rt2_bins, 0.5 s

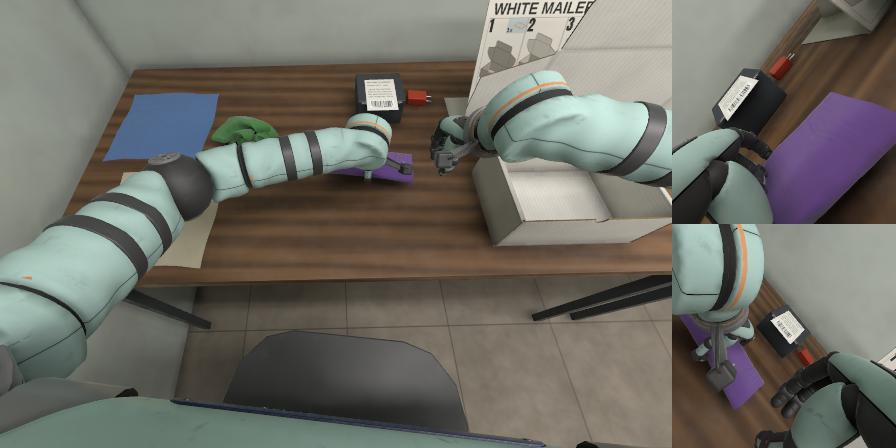R 477 -136 173, -1 0 -100, 98 20 0, 23, tips 13 21 104, 18 57 106, 3 57 105. L 568 -24 39, 1 0 -100, -100 7 -1, 43, tips 14 -5 96, 12 -84 98, 5 -38 53. Base. Head 6 54. Camera 132 6 565, 47 6 -88, 10 -100 -1

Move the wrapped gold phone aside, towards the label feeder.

0 128 128 128 128 128 128 183 128 128 128 128 128 128 128 128 128 148 126 118 128 128 128 167 128 128 128 128 128 128 128 128 128 128 128 128 128 128
